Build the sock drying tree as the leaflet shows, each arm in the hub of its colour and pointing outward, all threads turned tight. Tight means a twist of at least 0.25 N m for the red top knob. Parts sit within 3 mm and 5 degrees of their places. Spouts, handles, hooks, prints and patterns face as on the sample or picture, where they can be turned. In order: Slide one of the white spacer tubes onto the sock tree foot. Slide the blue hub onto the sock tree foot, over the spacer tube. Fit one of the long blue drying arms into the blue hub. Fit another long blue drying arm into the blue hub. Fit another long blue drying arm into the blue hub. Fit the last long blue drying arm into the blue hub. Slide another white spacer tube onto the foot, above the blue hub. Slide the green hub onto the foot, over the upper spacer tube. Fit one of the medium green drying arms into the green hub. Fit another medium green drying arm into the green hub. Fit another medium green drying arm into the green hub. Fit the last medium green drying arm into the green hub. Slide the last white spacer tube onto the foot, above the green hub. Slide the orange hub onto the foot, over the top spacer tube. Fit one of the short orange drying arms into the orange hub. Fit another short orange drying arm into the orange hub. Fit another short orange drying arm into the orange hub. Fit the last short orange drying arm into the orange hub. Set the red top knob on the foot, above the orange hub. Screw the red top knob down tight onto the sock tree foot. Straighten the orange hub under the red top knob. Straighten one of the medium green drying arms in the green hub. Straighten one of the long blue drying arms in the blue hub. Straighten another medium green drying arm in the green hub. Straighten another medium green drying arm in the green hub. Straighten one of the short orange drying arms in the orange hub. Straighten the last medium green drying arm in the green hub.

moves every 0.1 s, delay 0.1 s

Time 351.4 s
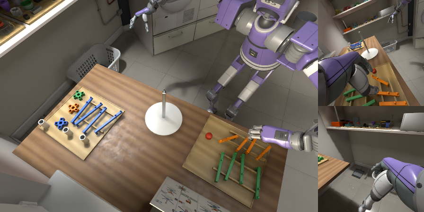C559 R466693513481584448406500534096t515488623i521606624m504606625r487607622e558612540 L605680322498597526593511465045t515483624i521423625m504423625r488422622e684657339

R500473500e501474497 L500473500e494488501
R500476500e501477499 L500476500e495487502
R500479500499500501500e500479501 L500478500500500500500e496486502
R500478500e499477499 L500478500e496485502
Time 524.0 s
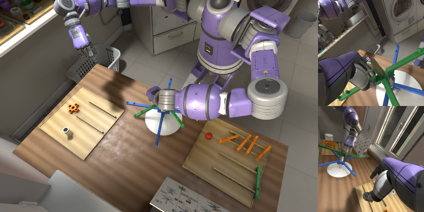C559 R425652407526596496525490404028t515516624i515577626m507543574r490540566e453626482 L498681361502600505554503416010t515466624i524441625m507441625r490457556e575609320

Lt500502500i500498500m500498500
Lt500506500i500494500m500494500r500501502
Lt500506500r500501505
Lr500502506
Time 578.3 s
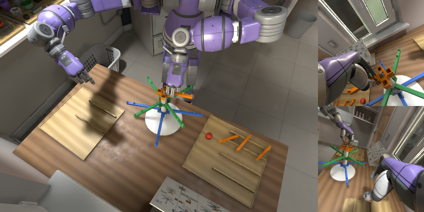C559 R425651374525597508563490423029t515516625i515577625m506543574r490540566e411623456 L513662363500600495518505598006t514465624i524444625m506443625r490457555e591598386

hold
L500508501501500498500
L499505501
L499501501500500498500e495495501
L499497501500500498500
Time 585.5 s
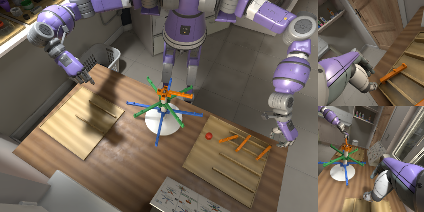C559 R425652374525596508563490423029t515516625i515577625m506543574r490540566e411623456 L636707325502600498440502580024t515473624i523433626m506433626r490460566e640623409

L495524491
L497522496
L499516499
L500510500
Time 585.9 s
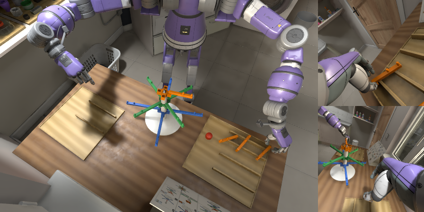C559 R425652374525596508563490423029t515516625i515577625m506543574r490540566e411623456 L634717321502600499440502580024t515473624i523433626m506433626r490460566e634629404

hold
hold
hold
Lt500495500i500505500m500506500
hold
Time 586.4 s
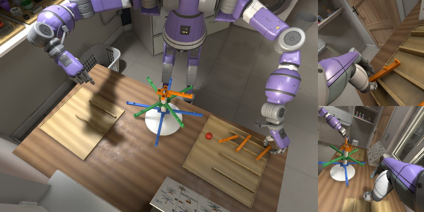C559 R425652374525596508563490423029t515516625i515577625m506543574r490540566e411623456 L634719321502600498440502580024t515473624i523433626m506433626r490460566e633630403

Li500506500m500506500
Lt500496500i500506500m500506500
Lt500497500i500506500m500506500
Lt500496500i500506499m500506499
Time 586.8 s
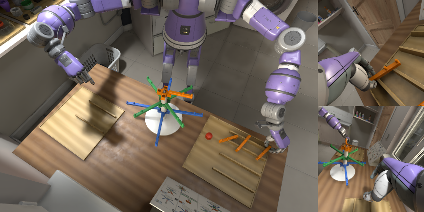C559 R425652374525596508563490423029t515516625i515577625m506543574r490540566e411623456 L634719321502600498440502580013t515467624i523440626m506440626r490460566e634630403

Lt500497499i500503499m500502499
Lt501488496i499505498m499505497r500500498
Lt502480493i498508497m499508496r500500497
Lt502478492i498510496m499510495
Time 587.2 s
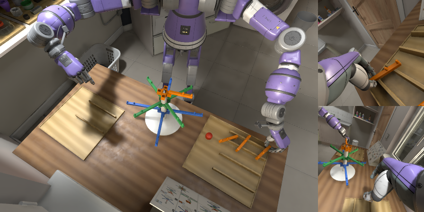C559 R425652374525596508563490423029t515516625i515577625m506543574r490540566e411623456 L634719321502600498440502580009t515467624i524443626m506443626r490460566e634630403

Li498511496r500500497
Lm499511495r500500497
hold
Lm500510495r500500497
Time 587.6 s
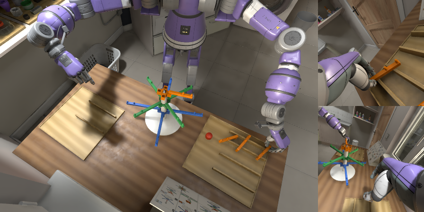C559 R425652374525596508563490423029t515516625i515577625m506543574r490540566e411623456 L634719321502600498440502580007t515465624i523443625m506443625r490459561e634630403

hold
L500498500t503475490i498513495m500512494r500499497
L500494500t503474489
L497487500r500499498
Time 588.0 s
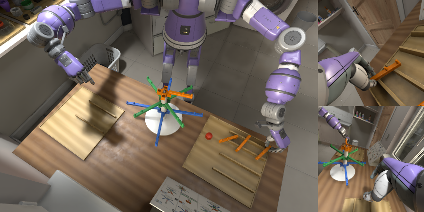C559 R425652374525596508563490423029t515516625i515577625m506543574r490540566e411623456 L634719321502600498440502580007t515466624i524444625m507443625r490459558e634630403

L494480502500501500500r500499498e506486503
L485474504500503500500
L474470507500506500500
L461468511500508500500
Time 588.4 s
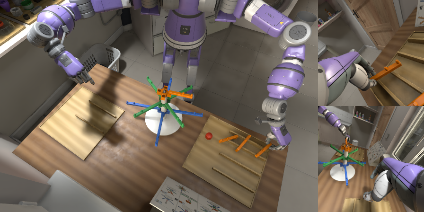C559 R425652374525596508563490423029t515516625i515577625m506543574r490540566e411623456 L629710322502600498442503581007t515465624i524443625m507443625r490458556e636626405

L452468512500509500500
L447468513500509500500e499484498
L444468513500509501500e494483494
L444468512501508501500e490485491
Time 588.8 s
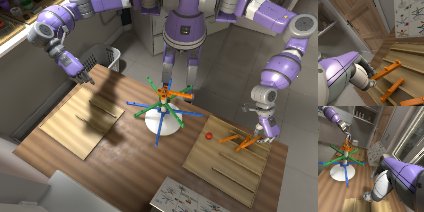C559 R425652374525596508563490423029t515516625i515577625m506543574r490540566e411623456 L610697326502600497453503588007t515465624i524443625m507443625r490458556e638619406

L444467511501507500500e486485489
L443469512501507500500e483485487
L444469511500506500500e480485486
L444471512500505501500e475485484
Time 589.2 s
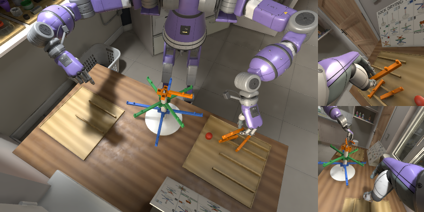C559 R425652374525596508563490423029t515516625i515577625m506543574r490540566e411623456 L586684330501600497462503592007t515465624i524443625m507443625r490458556e633613402

L444469512500505501500e473482485
L443470514501506500500
L443471515501506500500
L444473516500506500500
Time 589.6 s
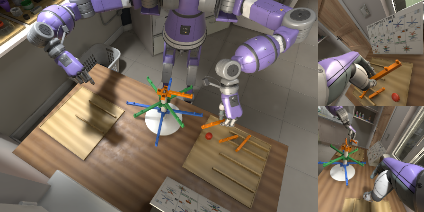C559 R425652374525596508563490423029t515516625i515577625m506543574r490540566e411623456 L563671335501600498469502595007t515465624i524443625m507443625r490458556e622606395

L444474517500507501500e465483489
L444476519500509501500
L443476521500510500500t504474489r500499500
L444479524500510500500
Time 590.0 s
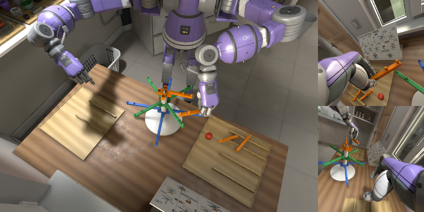C559 R425652374525596508563490423029t515516625i515577625m506543574r490540566e411623456 L540661341500600497480503598007t515465624i524443625m507443625r490458556e608600390

L444481527500512501500e462488496
L445484531500514501500e464486499
L447487533500516500500
L450490535500517500500
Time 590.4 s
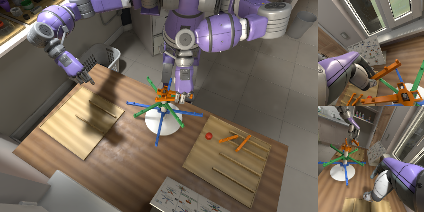C559 R425651374525596508563490423029t515516625i515577625m506543574r490540566e411623456 L516653352499600497497503600007t516465624i524443626m507443625r490457556e593595387

L455496534501517501500
L465500530501516501500
L478504522500512501500e487499501
L490506513500508500500
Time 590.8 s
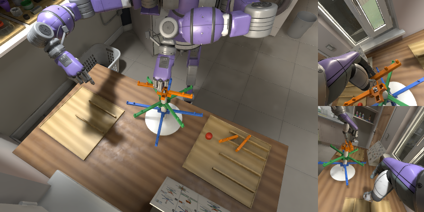C559 R425652374525596508563490423029t515516625i515577625m506543574r490540566e411623456 L499652365498600498520502598007t516465624i524443626m507443625r490457556e581594387

L498507506
L502505501
hold
L501501499
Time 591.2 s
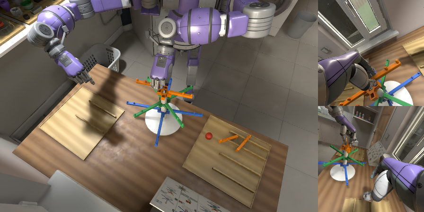C559 R425652374525596508563490423029t515516625i515577625m506543574r490540566e411623456 L498654367498600498525502597007t516465624i524443626m507443625r490457556e580595387

hold
hold
hold
L501501500499501501500
L501503500
